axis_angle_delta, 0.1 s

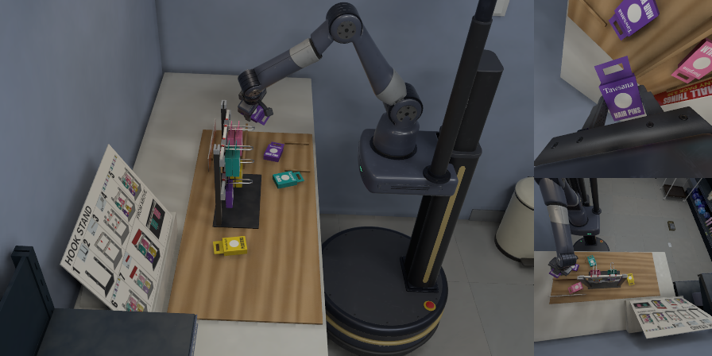R 556 -78 166, -2 -55 -84, 49 72 -48, 55. Base. Camera 498 1584 1277, 0 -76 -65, -100 -3 3

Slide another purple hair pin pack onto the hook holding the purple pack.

position: -2.2 2.3 0.3; rotation: -0.46 0.45 0.77 19.6; gripper: 5.3
